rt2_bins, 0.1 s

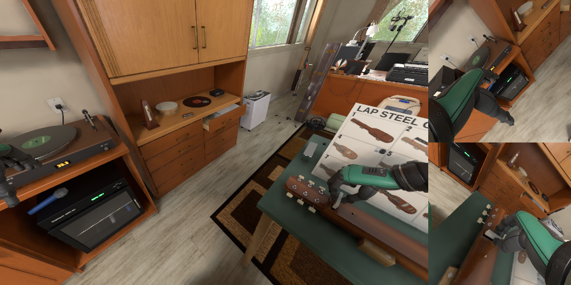R 385 -371 901, 1 0 -100, 71 70 0, 3, tips 16 37 124, 24 55 125, 6 55 125, -11 43 56, -22 42 51. L 364 452 1008, 1 -1 -100, -88 -47 0, 96, tips 15 12 123, 21 -106 124, 4 -106 125, -13 -107 122, -28 -104 102. Base. Head 0 30. Camera 154 0 1290, 78 0 -62, 0 -100 0

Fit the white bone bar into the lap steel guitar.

0 128 128 127 128 128 130 255 128 128 128 128 128 128 128 128 128 128 128 128 128 128 128 128 128 128 128 128 128 0 128 128 128 128 128 128 128 128 128 128 128 128 128 128 128 128 128 128 128 128
